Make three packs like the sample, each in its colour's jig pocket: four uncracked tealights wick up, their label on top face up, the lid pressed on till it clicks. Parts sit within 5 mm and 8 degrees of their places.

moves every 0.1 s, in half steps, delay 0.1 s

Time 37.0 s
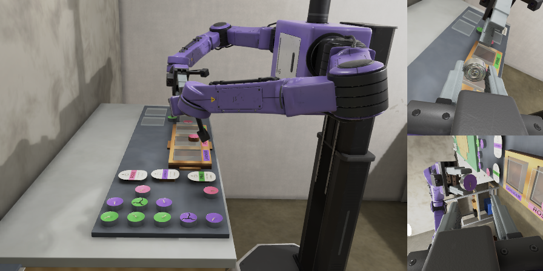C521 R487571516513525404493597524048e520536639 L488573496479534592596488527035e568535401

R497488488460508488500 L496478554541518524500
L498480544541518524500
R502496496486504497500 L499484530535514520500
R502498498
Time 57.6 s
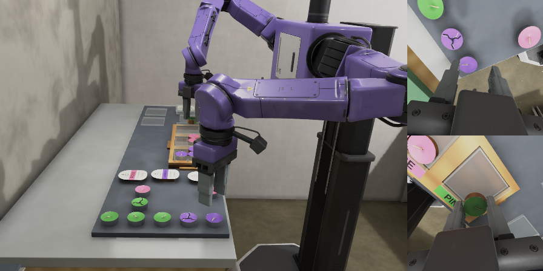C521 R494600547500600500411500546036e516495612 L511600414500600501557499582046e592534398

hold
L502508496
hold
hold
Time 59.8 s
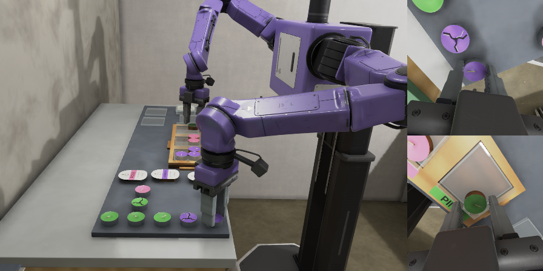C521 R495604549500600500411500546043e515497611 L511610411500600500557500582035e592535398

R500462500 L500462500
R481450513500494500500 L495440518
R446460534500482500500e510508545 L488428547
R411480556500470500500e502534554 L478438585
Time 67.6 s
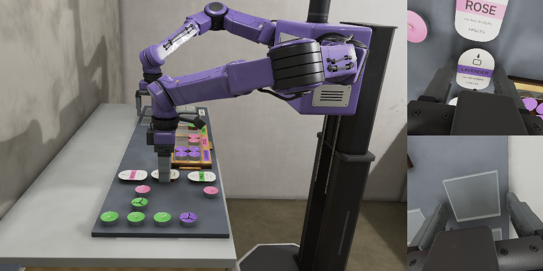C521 R455606573500600500400500495094e512514624 L480610460500600500495500600063e544527413

L500500500500500500492
hold
hold
hold
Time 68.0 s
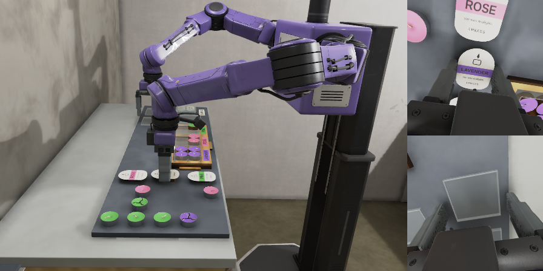C521 R456606573500600500400500495094e512514624 L480610460500600500495500600055e544528413

hold
hold
L500500500500500500497
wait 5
L500486500
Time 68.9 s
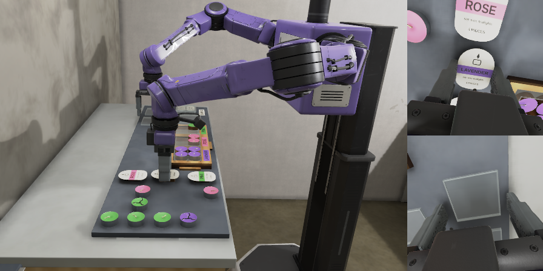C521 R456606573500600500400500495094e512514624 L480610460500600500495500600053e544528413

L500462500
L507440514
L518426539
L531436569e494468510
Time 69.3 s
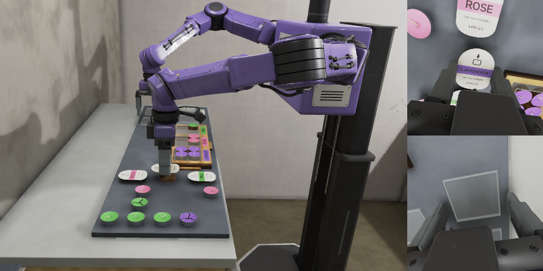C521 R455606573500600500400500495094e512515624 L480604461500600500495500600053e545526413

L544456598e479474521
L553482617e467482531
L554498623e458486538
L549512610500500500500
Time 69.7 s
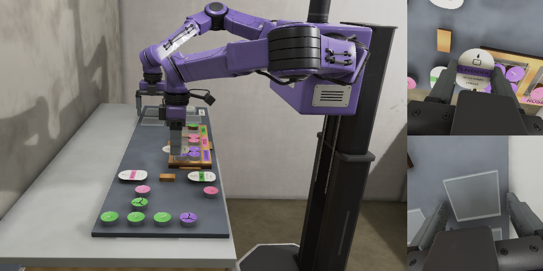C521 R456606573500600500400500495094e512515624 L487598476500600500495500600053e543521415

L540526586
L527530555
hold
L506512510
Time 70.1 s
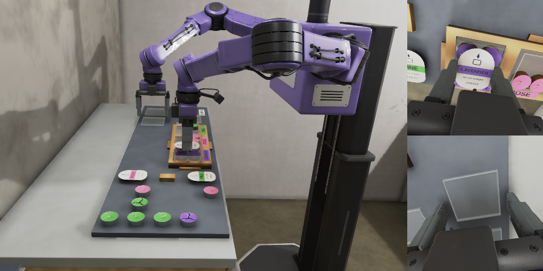C521 R456606573500600500400500495094e512514624 L493601489500600499495501600053e536520421

hold
hold
hold
L500502500
L500506500
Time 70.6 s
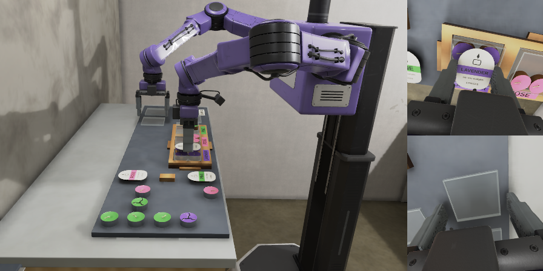C521 R456606573500600500400500495094e512515624 L493602490500600500495500600053e535520422

L500508498
L500510500
L500508500
L500506500500500500506
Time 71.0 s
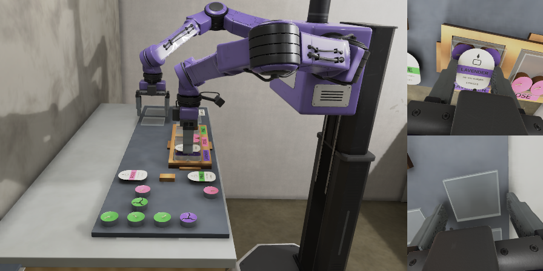C521 R456606573500600500400500495094e512515624 L493603489500600500495500600053e535521422

hold
hold
hold
L500496500
L500474500
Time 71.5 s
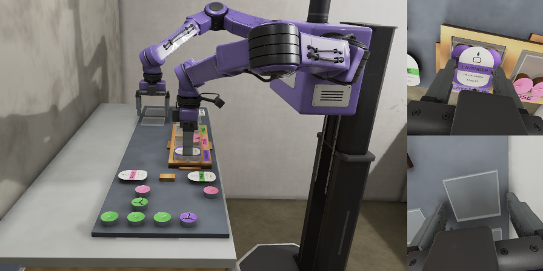C521 R456606573500600500400500495094e512515624 L493604489500600500495500600059e535521422

L502454494e515482489
L514454465e536488468
L525470429e561498445
L535488397e583510428
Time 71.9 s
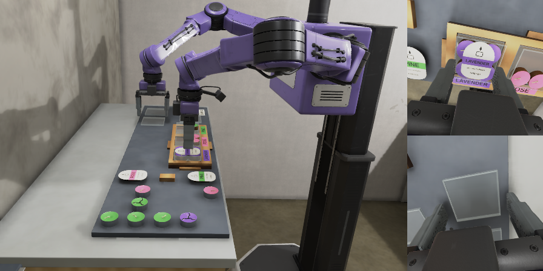C521 R455606573500600500400500495094e512515624 L494598487500600500495500600059e537519420

L541498382500500500486e600516424
L542500376e609524427
L544500376e617530433
L544500376
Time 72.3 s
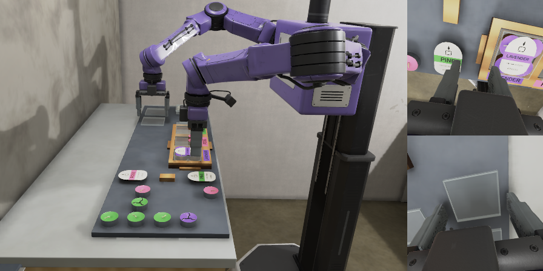C521 R456606573500600500400500495094e512515624 L501597466499600501495499600045e556522406

L544502376
L544510378
L539520386
L530536413
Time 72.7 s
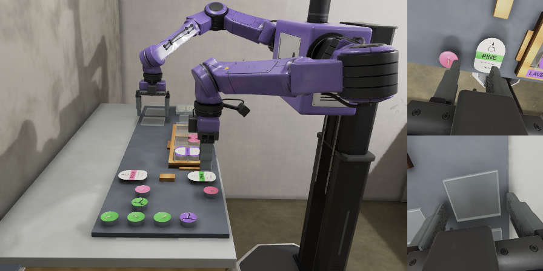C521 R456606573500600500400500495094e512515624 L507598450499600501495499600045e571527400

L521544443
L511538470
hold
hold
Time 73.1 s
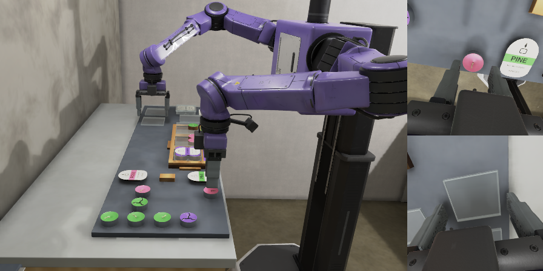C521 R456606573500600500400500495094e512515624 L510604440500600500495500600045e581531398

hold
hold
L498518500
L498532500
L498536498
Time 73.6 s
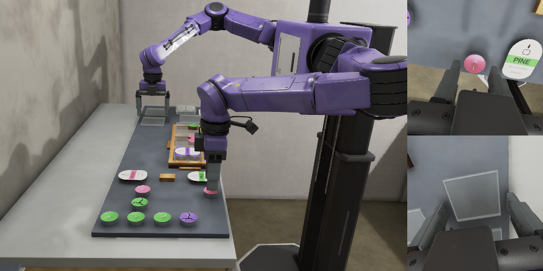C521 R456606573500600500400500495094e512515624 L510605440500600500495500600045e581531398

L500526498
hold
L500504500
hold
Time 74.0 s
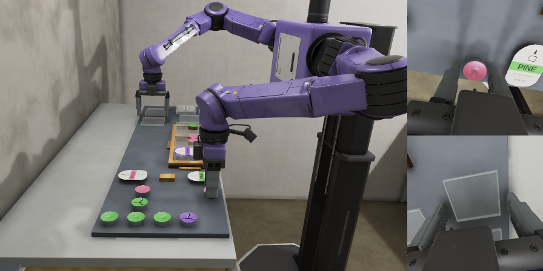C521 R455606573500600500400500495094e512515624 L510609440500600500495500600045e580532398

L500500500500500500487
hold
L500500500
hold
